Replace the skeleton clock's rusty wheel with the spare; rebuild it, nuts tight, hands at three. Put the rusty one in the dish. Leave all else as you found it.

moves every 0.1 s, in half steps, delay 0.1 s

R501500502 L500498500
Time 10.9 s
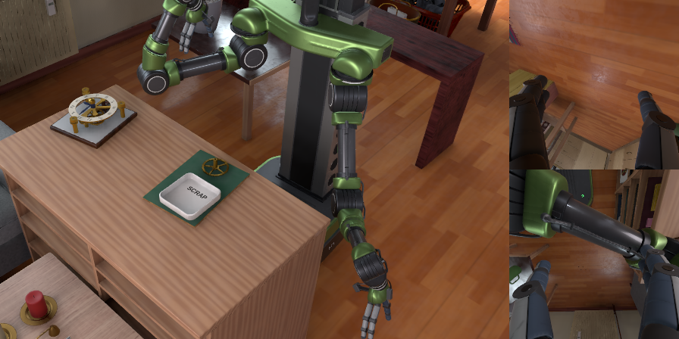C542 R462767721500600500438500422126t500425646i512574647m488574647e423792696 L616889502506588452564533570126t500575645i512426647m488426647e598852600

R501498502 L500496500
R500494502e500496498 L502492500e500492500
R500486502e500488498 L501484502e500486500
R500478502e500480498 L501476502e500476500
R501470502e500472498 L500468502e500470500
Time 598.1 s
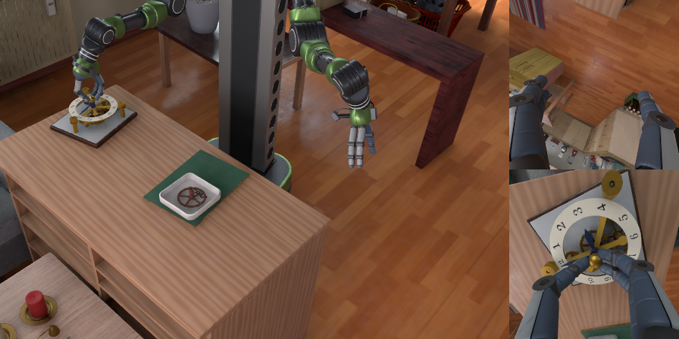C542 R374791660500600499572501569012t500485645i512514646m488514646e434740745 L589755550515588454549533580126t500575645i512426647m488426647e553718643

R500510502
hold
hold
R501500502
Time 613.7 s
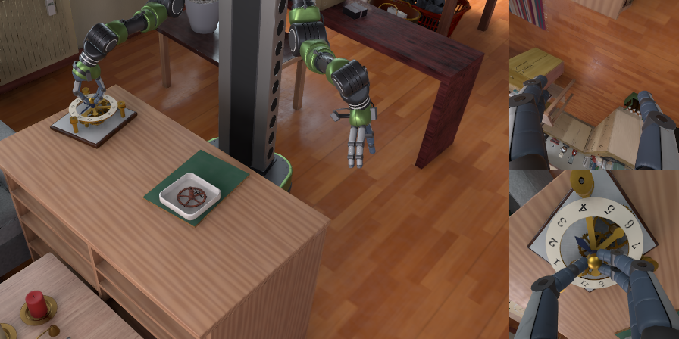C542 R374794661501600500592499539011t500484645i512512645m488512646e433740742 L589755550515588454549533580126t500575645i512426647m488426647e553718644

R501498504501634502500t500514494i500491497m500491496
R501498504502634500500t500515494i500490496m500490496
R501496504502622500500t500510496i500493497m500493497
R501496504500582500500t500503499i500498499m500498499
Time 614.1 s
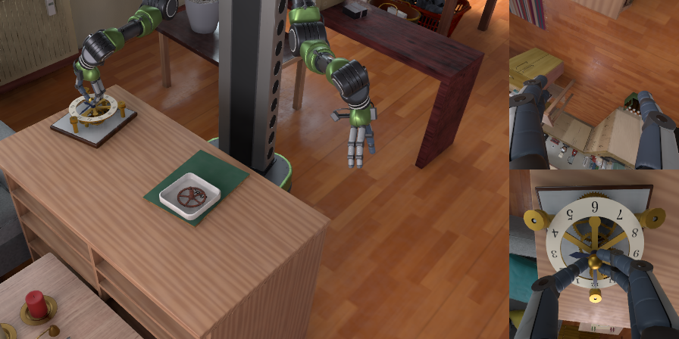C542 R374794661500600500587500450010t500485644i512512646m488512645e428737730 L589755550515588454549533580126t500575645i512426647m488426647e553718644

R501496504500528500500t500499500i500501500m500501500
R499498504500458500500t500498500i500502500m500502500
R500498502500406500500t500497500i500503500m500503500
R500498502500376500500t500496500i500505500m500505500
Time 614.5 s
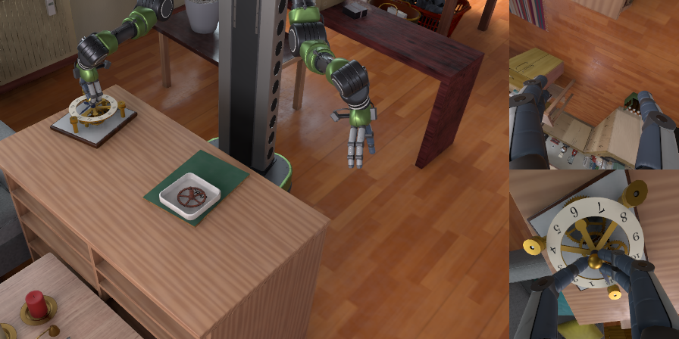C542 R374794661500600500570500429014t500483645i512514646m488514646e426735726 L589755550515588454549533580126t500575645i512426647m488426647e553718644

R498498501500368500500t500494500i500507500m500507500
R498500501500366500500m500506501
R498500500500366500500t500503501i500496501m500497501
R498500500498368501500t500503501i500496501m500497501
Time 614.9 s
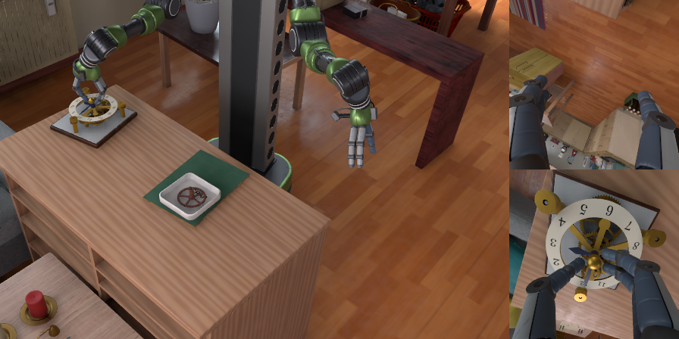C542 R374794661501600501600499500026t500477645i512520646m488520646e432739737 L589755550515588454549533580126t500575645i512426647m488426647e553718644

R498498500496380501500t500504500i500495500m500495500
R498498501496418501500t500505500i500497500m500496500
R498496501498468501500t500504499i500496499m500497499
R499500504500534500500t500509496i500492497m500493497
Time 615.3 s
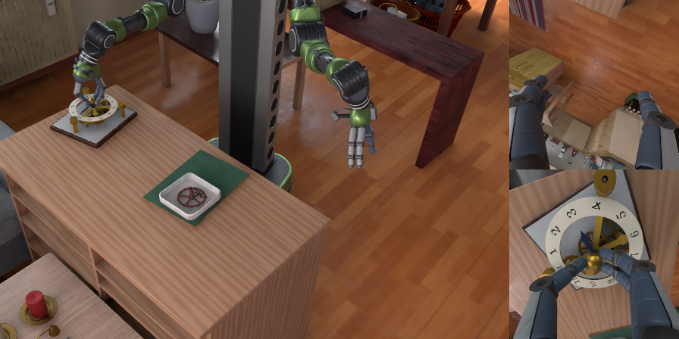C542 R374794661500600500575500566017t500482645i512516647m488516647e434740745 L589755550515588454549533580126t500575645i512426647m488426647e553718643

R499500504500584500500t500509496i500492497
R499500504500616500500
R499498504500630502500t500509496i500493497m500495498
R499498504500634502500t500511496i500492497m500494498
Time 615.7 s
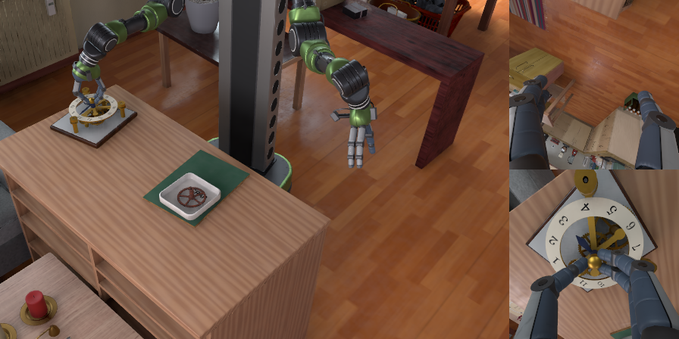C542 R374794661501600500594499535012t500484644i512513646m488513645e433740742 L589755550515588454549533580126t500575645i512426647m488426647e553718643

R501496504501636502500t500513495i500491496m500492497
R501496504502634500500t500514494i500490496m500491497
R501496504502630500500t500511496i500492497m500493498
R501496504502592500500t500504498i500497499m500498499
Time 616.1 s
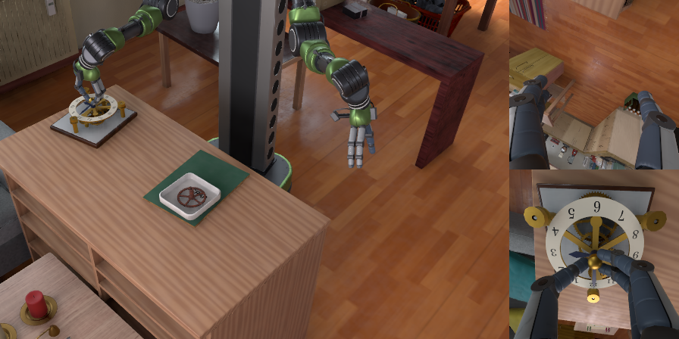C542 R374794661500600499589500454011t500485644i512513645m488512645e429737731 L589755550515588454549533580126t500575645i512426647m488426647e553718644

R501496504502540500500t500499500i500501500m500501500
R499498504500470500500t500498500i500502500m500502500
R500498502500416500500t500497500i500503500m500503500
R500498502500382500500t500497500i500504500m500504500
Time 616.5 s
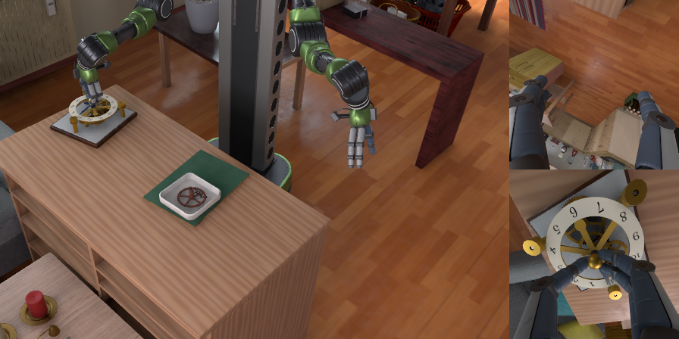C542 R374794661500600500569500428014t500483644i512514646m488514645e426735726 L589755550515588455549533580126t500575645i512426647m488426647e553718644

R500498502500370500500t500497500i500503500
R498498501500366500500
R498500501500366500500t500501501i500498501m500499501
R498500500498368501500t500502501i500497501m500497501
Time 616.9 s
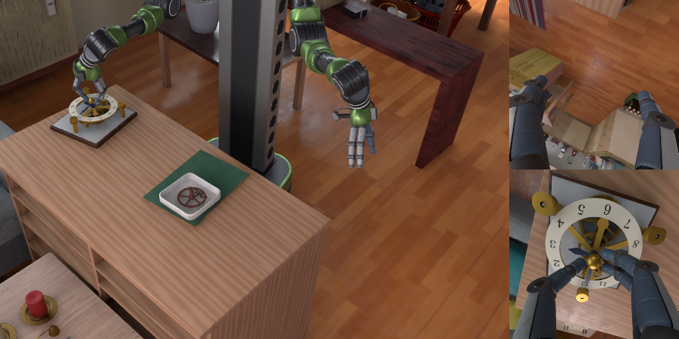C542 R374794661501600500600499496021t500479644i512518646m488518646e431739737 L589755550515588454549533580126t500575645i512426647m488426647e553718644

R498500501498374501500t500503501i500496501
R498498501498410501500t500504500m500497500
R498498501498454501500t500501500i500498500m500499500
Rt500506497i500494497m500496498
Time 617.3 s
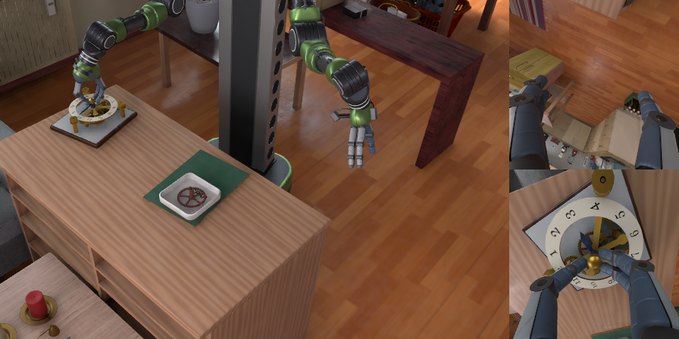C542 R374794661500600501576500565016t500482645i512515647m488515646e434740745 L589755550515588454549533580126t500575645i512426647m488426647e553718643

Rt500508497i500492497m500494498
Rt500506497i500494497m500495498
Rt500507497i500493497m500494498
Rt500508497i500492497m500493498
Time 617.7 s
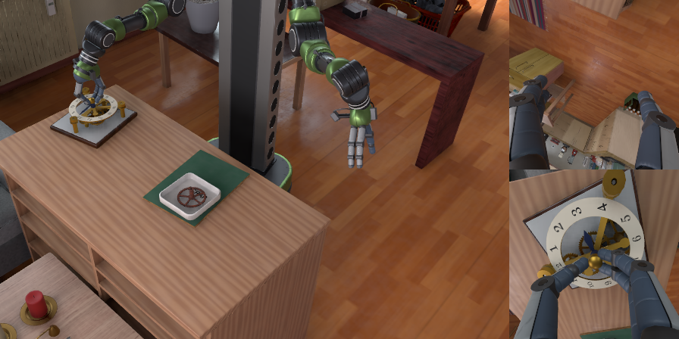C542 R374794661500600500572500570012t500484644i512514646m488513646e434740745 L589755550515588454549533580126t500575645i512426647m488426647e553718643

R500498502500502500500
R499498504500536500500t500509497i500491497
R499498504500578500500
R499498504500612500500m500493497
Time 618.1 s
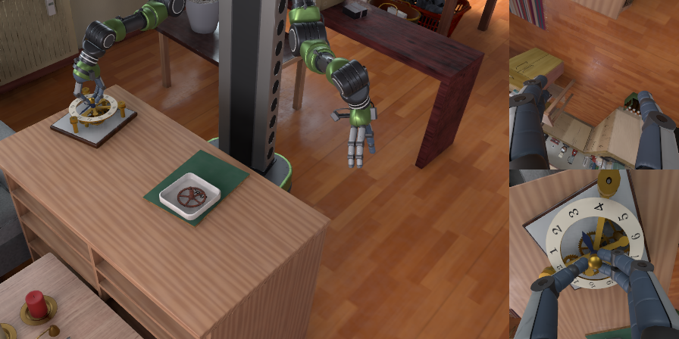C542 R374794661500600500580500561011t500484644i512513646m488512646e434740745 L589755550515588454549533580126t500575645i512426647m488426647e553718643

R499496504500628502500t500510496
R499496504500632502500t500512495i500491497m500492497
R499496504500634502500t500514494i500490496m500491496
R501496504500634502500t500515494m500490496
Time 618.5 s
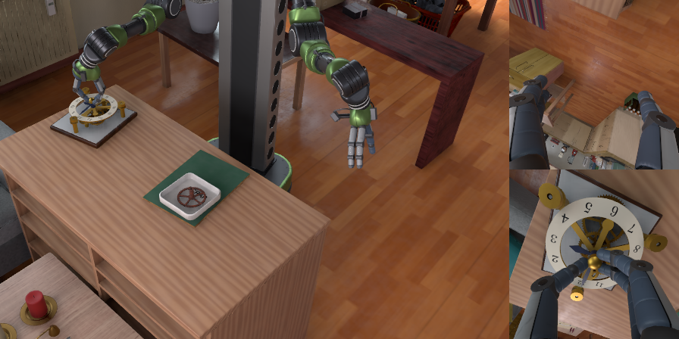C542 R374794661500600500599500487010t500484644i512512646m488512646e432739738 L589755550515588454549533580126t500575645i512426647m488426647e553718644

R501496504500632500500t500513495m500491497
R501496504502600500500t500506498i500496499m500496499
Rt500499500i500501500m500501500
R499498504502484500500t500498500i500502500m500501500
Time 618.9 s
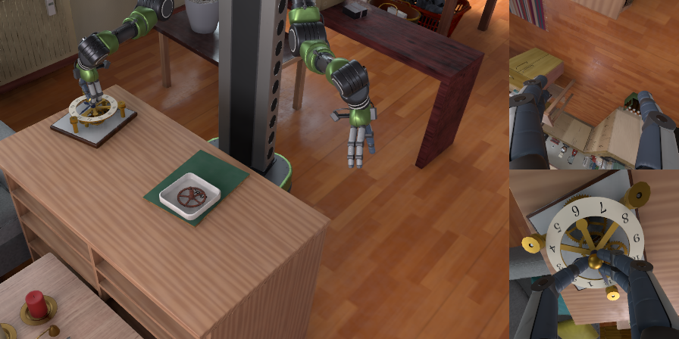C542 R374794661500600500566500425011t500484644i512513646m488513646e426735726 L589755550515588454549533580126t500575645i512426647m488426647e553718644

R500498502500424500500t500497500i500503500m500503500
R500498502500386500500t500496500i500503500m500504500
R500498502500370500500t500496500i500503500
R498498501500366500500i500504500m500504500
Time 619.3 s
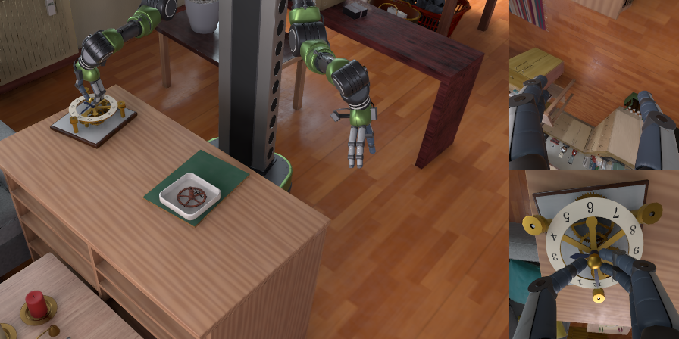C542 R374794661500600500592500461019t500480644i512516647m488516646e428737730 L589755550515588454549533580126t500575645i512426647m488426647e553718644

R498500501498366500500t500499501i500498500m500500501
R498500501498368500500t500503501i500496500m500496500
R500500500498372500500i500496500m500496500
R498498500498402501500t500504500m500497500
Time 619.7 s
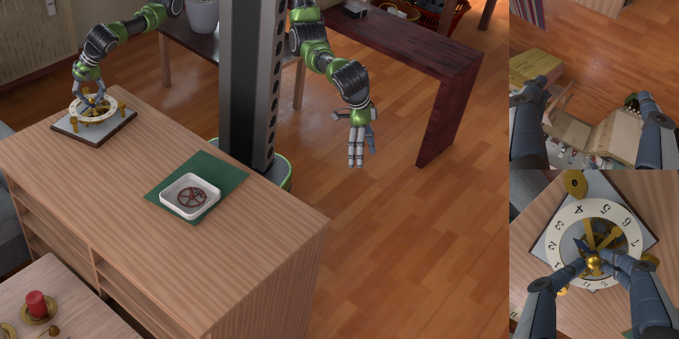C542 R374794661501600501591499542019t500480645i512515647m488516646e433740742 L589755550515588454549533580126t500575645i512426647m488426647e553718644

R498498501498446501500m500501500
R497498503498508501500t500506498i500494498m500496499
R499500504498566500500t500511495i500490496m500491496
R499500504500606500500t500506498i500494498m500495498
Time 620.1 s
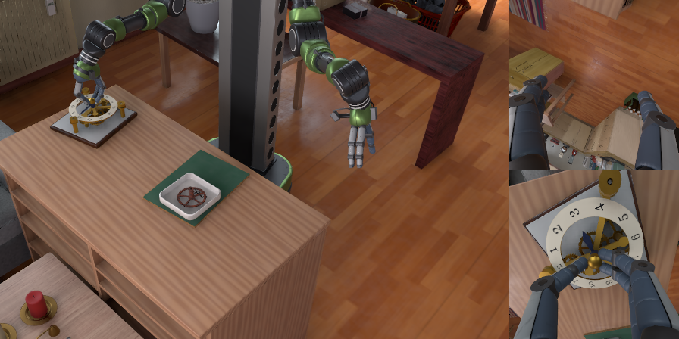C542 R374794661500600500578500563013t500483645i512514646m488514646e434740745 L589755550515588454549533580126t500575645i512426647m488426647e553718643

R499498504500626500500t500507497i500494498m500495498
R499498504500632502500t500509497i500494498
R499498504500634502500t500510496i500492497m500493498
R499498504501634502500t500512495i500491497m500492497
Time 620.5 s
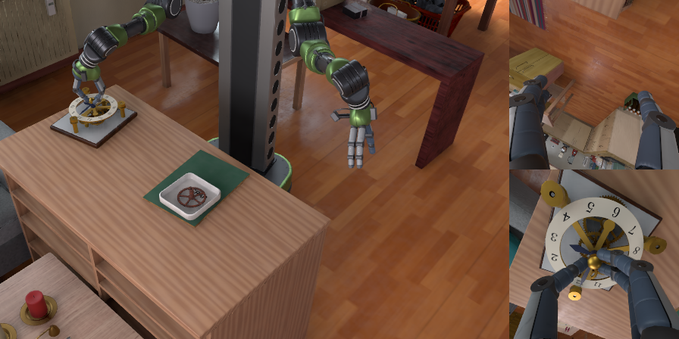C542 R374794661501600499600499492011t500484644i512512646m488512645e432739738 L589755550515588454549533580126t500575645i512426647m488426647e553718643

R501498504502634500500t500513494i500490496m500490496
R501496504502608500500t500506497i500495498m500495498
R499496504502564500500t500499500i500501500m500501500
R499496504500498500500t500498500i500502500m500502500
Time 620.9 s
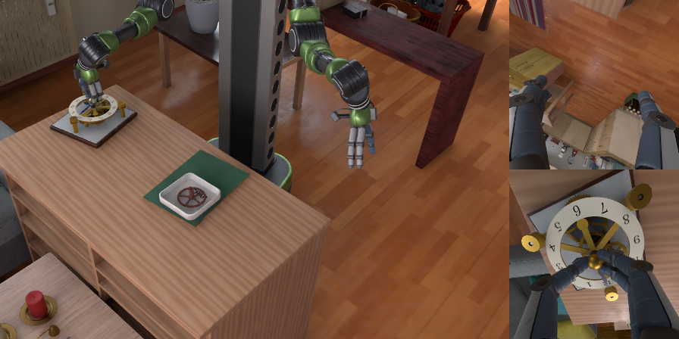C542 R374794661500600500567500426011t500484644i512512646m488513645e426735726 L589755550515588454549533580126t500575645i512426647m488426647e553718644

R499498504500436500500t500497500i500503500m500503500
R500498502500392500500t500496500i500503500m500504500
R500500502500372500500i500503500m500504500
R498498501500366500500t500499500i500505500m500504500
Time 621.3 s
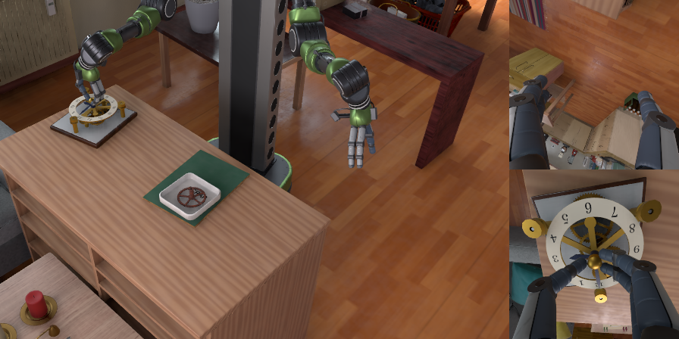C542 R374794661500600500590500457019t500480644i512516646m488516646e428736730 L589755550515588454549533580126t500575645i512426647m488426647e553718644

R498500501498366500500t500499501i500505500m500504500
R498498500498368500500t500502501i500496500m500497501
R500500500498370501500i500496500m500497501
R498498500498392501500t500504501
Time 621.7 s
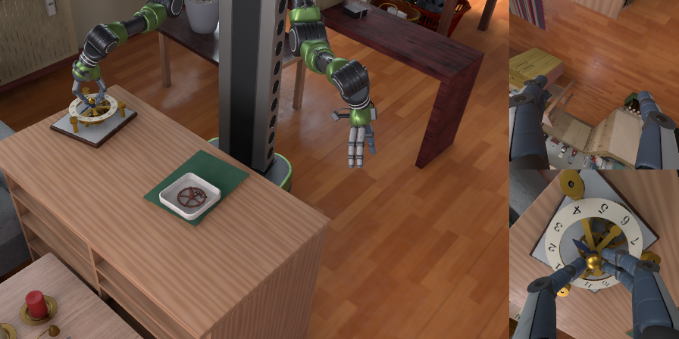C542 R374794661501600501596499528023t500479645i512519646m488519646e433739741 L589755550515588454549533580126t500575645i512426647m488426647e553718644

R498498501498436501500t500504500i500497500m500496500
Rt500501500i500499500m500499500
Rt500505498i500495499m500495499
Rt500508496i500493497m500493497
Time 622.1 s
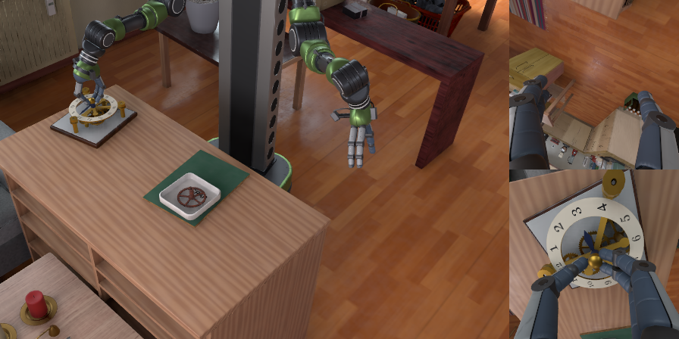C542 R374794661500600500572500570015t500483645i512516646m488515647e434740745 L589755550515588454549533580126t500575645i512426647m488426647e553718643

Rt500506497i500495498m500495498
Rt500506497i500494498m500495498
Rt500508497i500493498m500494498
R499498504500520500500t500509497
R501498504500562500500i500492498m500493498
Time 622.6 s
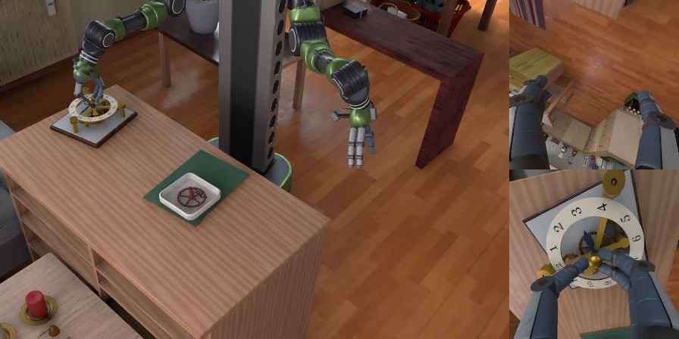C542 R374794661500600500572500570012t500484644i512514646m488513646e434740745 L589755550515588454549533580126t500575645i512426647m488426647e553718643

R499498504500600500500
R499498504500622502500t500511496i500493497m500493497
R499498504500632502500t500513495i500492497m500493497
R499498504500634502500t500514494i500491496m500491496
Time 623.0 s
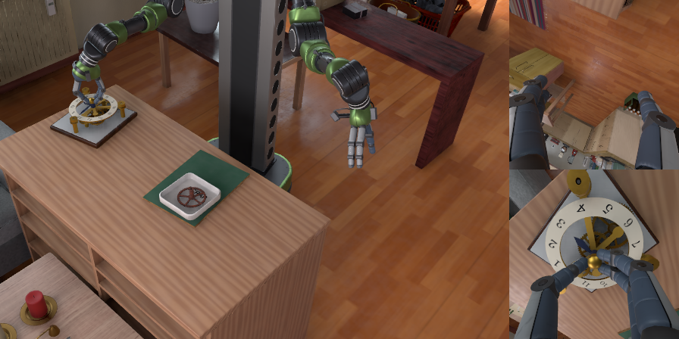C542 R374794661501600500593499536011t500484644i512512646m488512646e433739741 L589755550515588454549533580126t500575645i512426647m488426647e553718644

R499498504500634502500t500515494i500490496
R501498504501634502500
R501496504502616500500t500509497i500494498m500494498
R501496504502572500500t500501500i500499500m500499500
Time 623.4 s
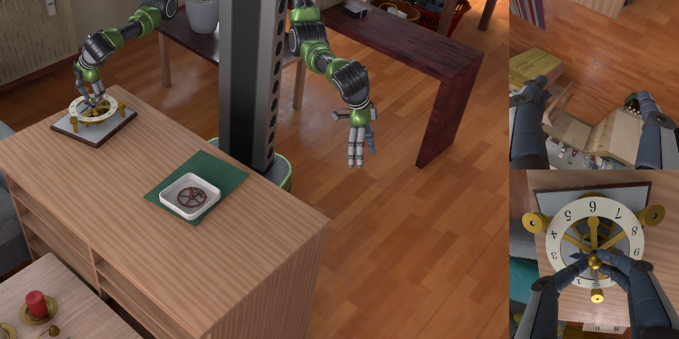C542 R374794661500600499584500446010t500485644i512512646m488512645e428736730 L589755550515588454549533580126t500575645i512426647m488426647e553718644

R499496504500512500500t500499500i500501500m500501500
R499498504500446500500t500497500i500502500m500502500
R500498502500400498500t500497500i500503500m500503500
R500500502500374500500t500495500i500506500m500506500
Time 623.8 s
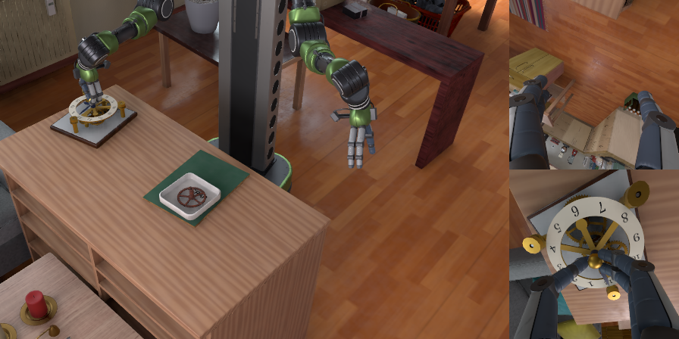C542 R374794661500600500573500431014t500482645i512514646m488514646e426735727 L589755550515588455549533580126t500575645i512426647m488426647e553718644

R498498501500368500500t500495500i500506500m500507500
R498500501500366500500t500498500i500505500
R498498500498368500500t500503501i500496501m500496501
R500500500498370501500i500496501m500496501
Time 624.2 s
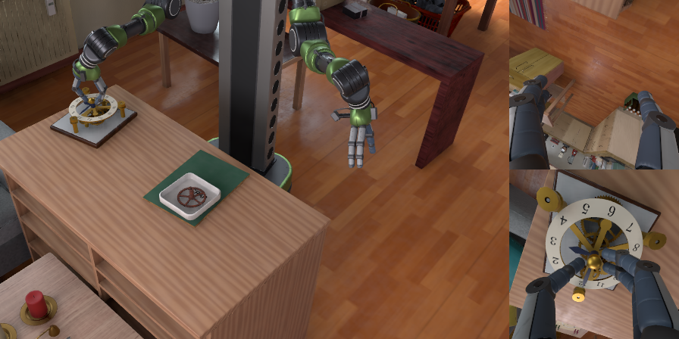C542 R374794661501600501600499504025t500477645i512520646m488520646e432739738 L589755550515588454549533580126t500575645i512426647m488426647e553718644

R498498501496384501500t500504500i500495500m500496500
R498498501498426501500t500505500i500496500m500496500
R498498501498480501500t500504499i500496499m500496499
R499500504500546500500t500509496i500492497m500492497
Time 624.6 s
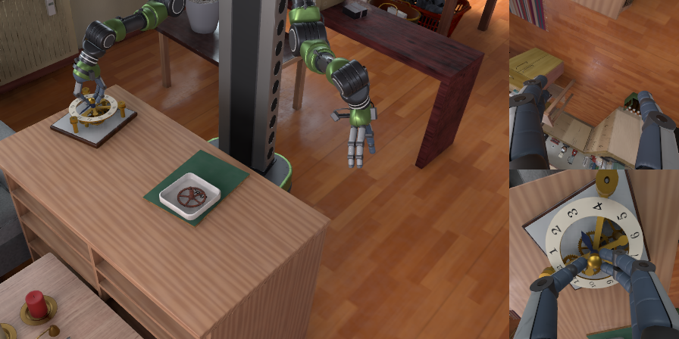C542 R374794661500600500574500567016t500482645i512516647m488516647e434740745 L589755550515588454549533580126t500575645i512426647m488426647e553718643

R501500504500592500500t500510495i500490496m500492496
R499500504500620500500t500509496i500493497m500494498
R499498504500630502500t500511496i500493497m500494498
R499496504500636502500t500513495i500492497m500493498
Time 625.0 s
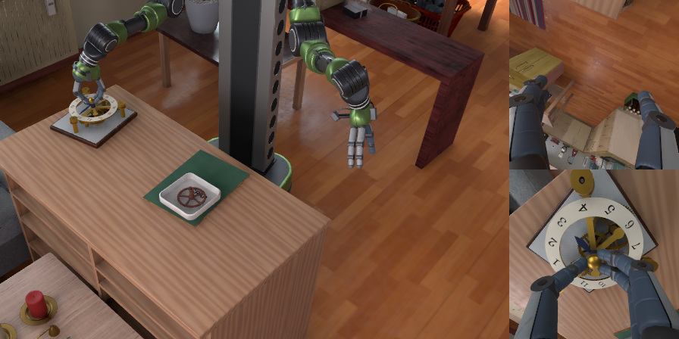C542 R374794661501600500595499531011t500484644i512513646m488512645e433740742 L589755550515588454549533580126t500575645i512426647m488426647e553718643

R499496504501636502500t500514494i500490496m500491496
R501496504501636502500t500515494m500490496
R501496504501624502500t500510496i500493497m500493497
R501496504502582500500t500503499i500498499m500498499
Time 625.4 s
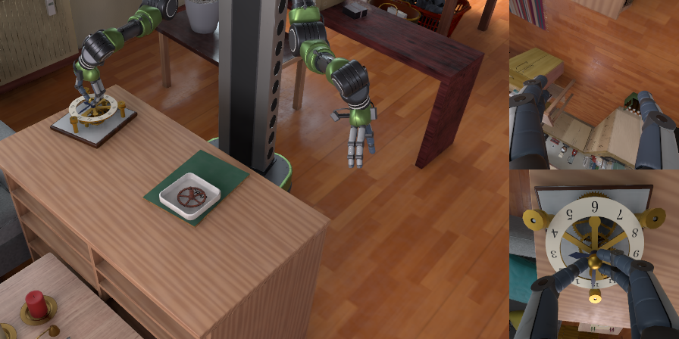C542 R374794661500600499587499450010t500485644i512512646m488512645e428737730 L589755550515588454549533580126t500575645i512426647m488426647e553718644

R499496504502526500500t500499500i500501500m500501500
R499498504500458498500t500498500i500502500m500502500
R500498502500406500500t500497500i500503500m500503500
R500498502500378500500t500496500i500504500m500504500
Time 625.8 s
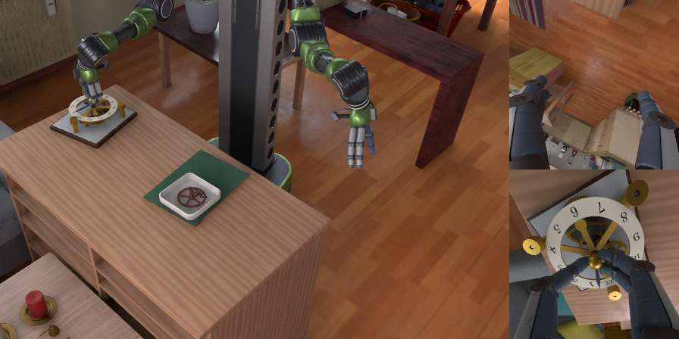C542 R374794661500600500571500429014t500483645i512514646m488514646e426735726 L589755550515588454549533580126t500575645i512426647m488426647e553718644

R498498501500368500500m500504500
R498498501500366500500i500504500m500504500
R498500501498368500500t500503501i500497501m500497501
R500500500498370501500t500503501m500497501
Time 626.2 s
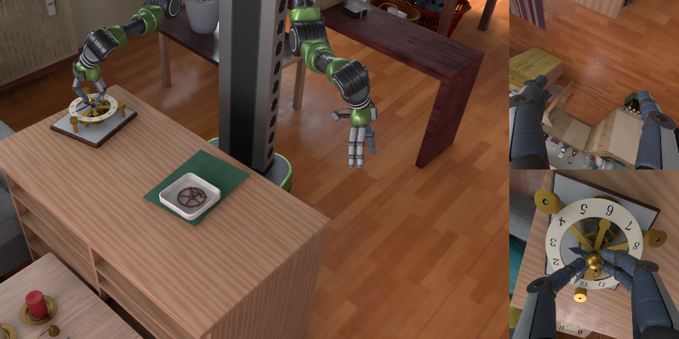C542 R374794661501600501599499490021t500479645i512518646m488518646e432739737 L589755550515588454549533580126t500575645i512426647m488426647e553718644

R498500501498380501500t500503501
R498498501498418501500t500502500i500499500m500499500
R498498501498460501500t500504499i500497499m500497499
Rt500511496i500491497m500492497
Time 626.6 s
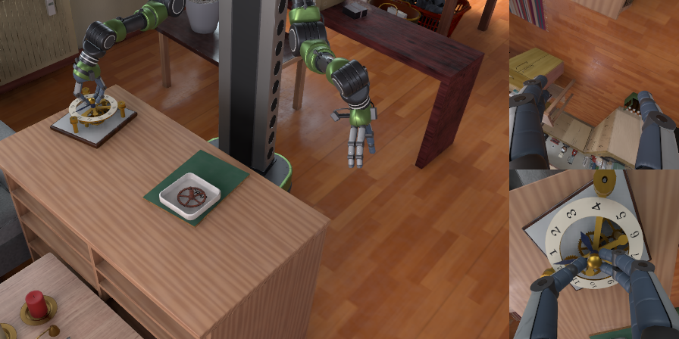C542 R374794661500600501578499562017t500481646i512515647m488516647e434740745 L589755550515588454549533580126t500575645i512426647m488426647e553718643

hold
Rt500507497i500493497m500494498
Rt500507497i500493497m500494498
Rt500509497i500492497m500493498
R500498502500508500500t500510496i500491497
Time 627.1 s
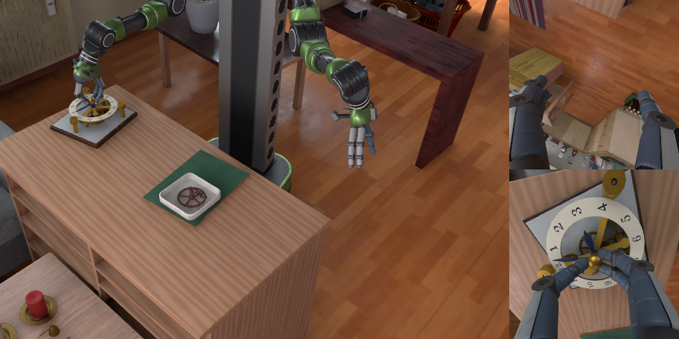C542 R374794661500600500572500570011t500485645i512513646m488513646e434740745 L589755550515588454549533580126t500575645i512426647m488426647e553718643

R499498504500544500500m500492498
R499498504500586500500m500493497
R499498504500616500500t500509496i500492497
R499498504500630502500
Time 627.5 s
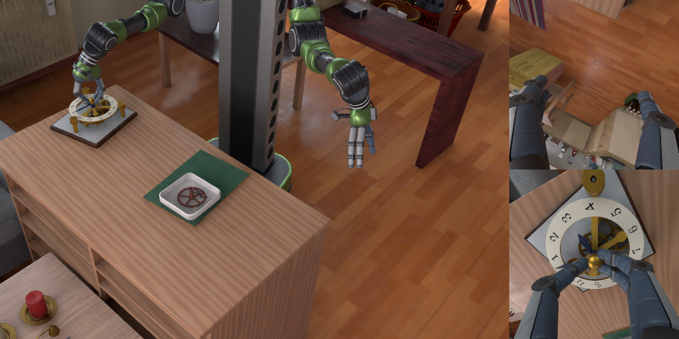C542 R374794661501600500590499543011t500484645i512513646m488512646e434740744 L589755550515588454549533580126t500575645i512426647m488426647e553718644

R499498504500634502500t500511496
R499496504500634502500t500515494i500490496m500491497
R501496504500634502500i500489496
R501496504500628500500t500512495i500491497m500492497
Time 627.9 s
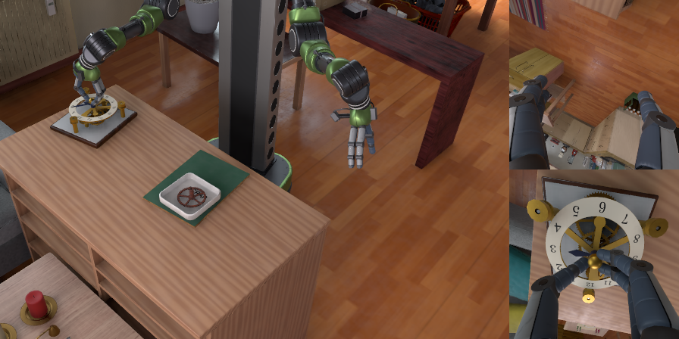C542 R374794661500600500593500463010t500485644i512512646m488512646e430738734 L589755550515588454549533580126t500575645i512426647m488426647e553718644

R501496504502590500500t500504499i500497499m500497499
R501496504502540500500t500499500i500501500m500501500
R499496504500472500500t500498500i500502500m500502500
R500498502500416498500t500497500i500503500m500503500
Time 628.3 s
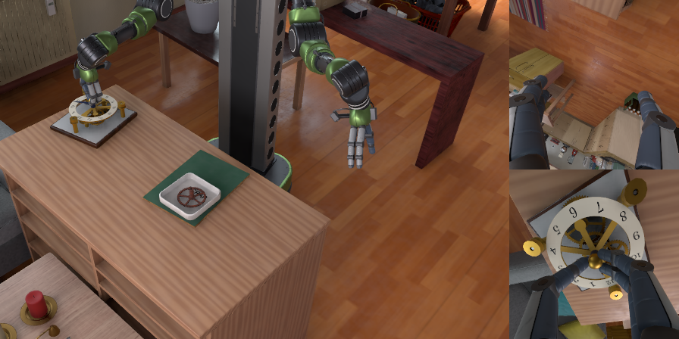C542 R374794661499600500565500424013t500483645i512514647m488514646e425735725 L589755550515588454549533580126t500575645i512426647m488426647e553718644

R500498502500380498500t500496500i500504500m500504500
R500498502500368500500t500494500i500506500m500507500
R498500501498366501500m500505500
R498500501498368501500t500502501i500496500m500497501
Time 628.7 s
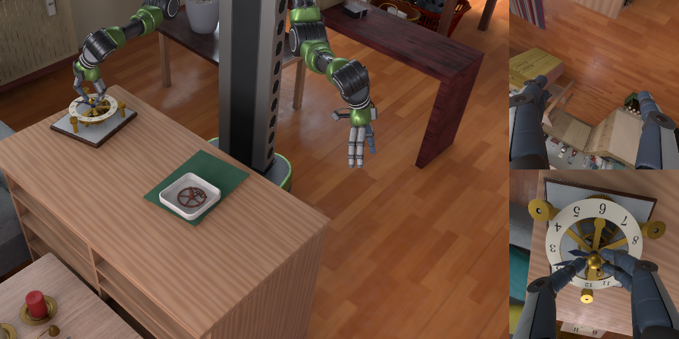C542 R374794661501600501599499485024t500478645i512519647m488519646e430738734 L589755550515588454549533580126t500575645i512426647m488426647e553718644

R498500500498370501500i500495500m500496501
R500498500498374501500i500495500m500496500
R498498500498408501500t500505500m500496500
R498498501498456501500t500504499i500497499m500496499
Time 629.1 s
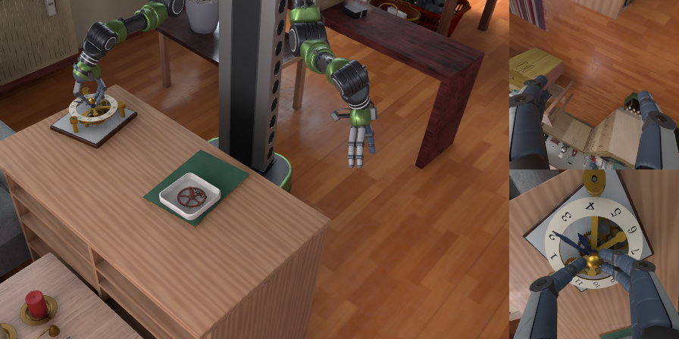C542 R374794661501600501585499553018t500480646i512515647m488516647e434740744 L589755550515588454549533580126t500575645i512426647m488426647e553718644

R497500503500522500500t500509496i500493497m500493497
R499500504500576500500t500510496i500491497m500492497
R499498504500612500500t500505498i500495499m500496499
R499498504500628502500t500507497i500494498m500496498
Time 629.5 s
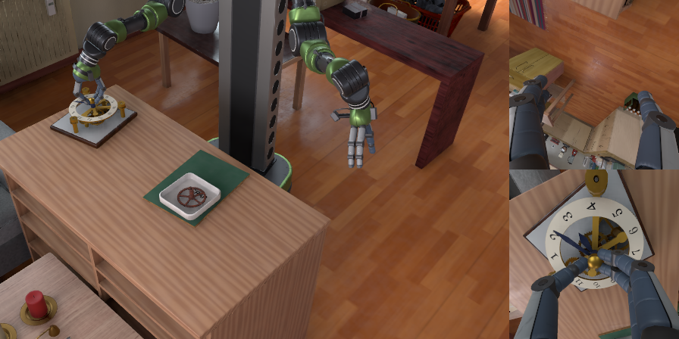C542 R374794661501600500588499547011t500484645i512513646m488512646e434740744 L589755550515588454549533580126t500575645i512426647m488426647e553718643

R499498506500634502500t500510496i500493497m500494498
R499498506500634502500t500511495i500492497m500493497
R499496504500634502500t500513495i500491497m500492497
R501496504502632500500
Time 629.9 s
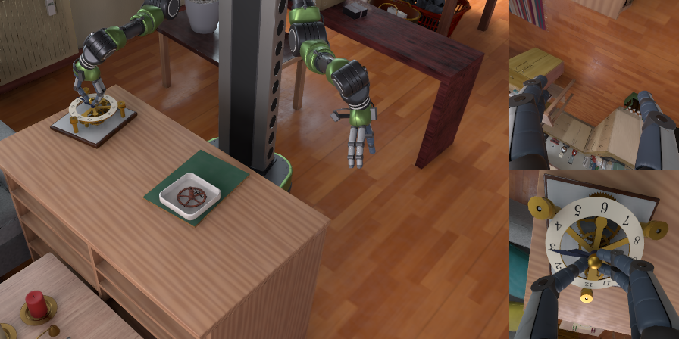C542 R374794661500600499597500477011t500484644i512512646m488512646e430738735 L589755550515588454549533580126t500575645i512426647m488426647e553718644

R501496504502600500500t500505498i500496499m500496499
Rt500499500i500501500m500501500
R499496504500484500500t500498500i500502500m500502500
R500498502500424500500t500497500i500503500m500503500
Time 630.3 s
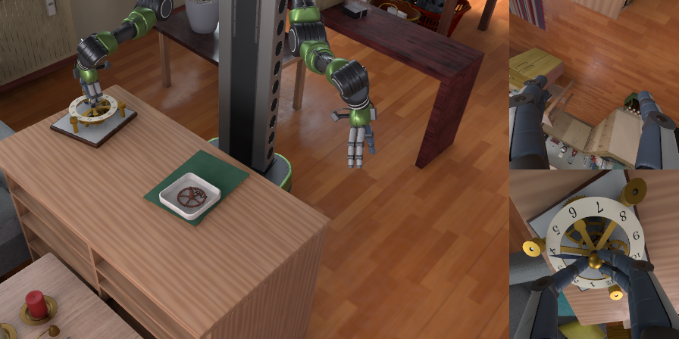C542 R374794661500600500565500424013t500483645i512514646m488514646e425735725 L589755550515588454549533580126t500575645i512426647m488426647e553718644

R500498502500386500500t500496500i500504500m500504500
R500498502500370500500
R498498501500366500500i500504500m500504500
R498500501500366500500t500500501i500499500m500500501
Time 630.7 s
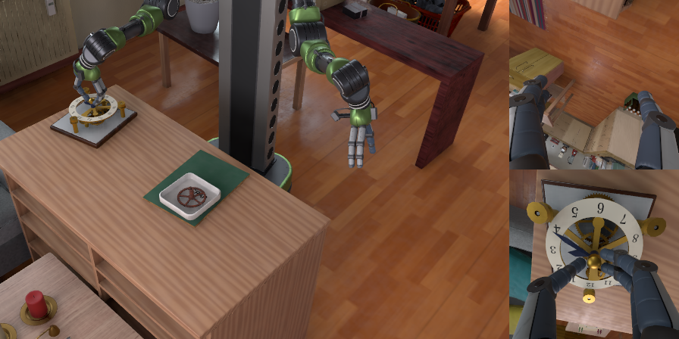C542 R374794661501600500598499481021t500479645i512518646m488517646e430738733 L589755550515588454549533580126t500575645i512426647m488426647e553718644

R498500500498368501500t500503501i500496500m500497501
R500500500498372501500
R498498501498402501500t500505500m500496500
R498498501498446501500t500502499i500499500m500498499
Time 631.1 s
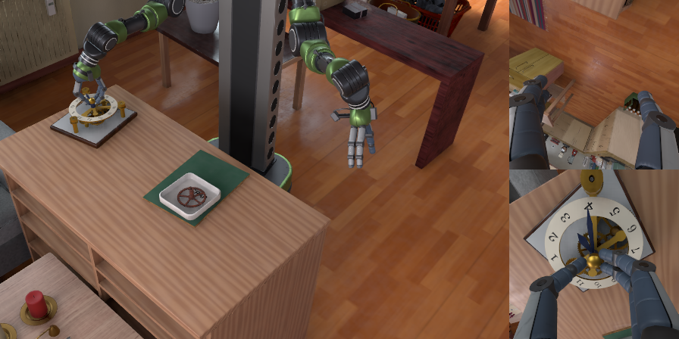C542 R374794661500600501581499558017t500481646i512515646m488516647e434740743 L589755550515588454549533580126t500575645i512426647m488426647e553718644

Rt500507497i500495498m500494498
Rt500511495i500491496m500492496
Rt500507498i500494498m500494498
Rt500508497i500493498m500494498
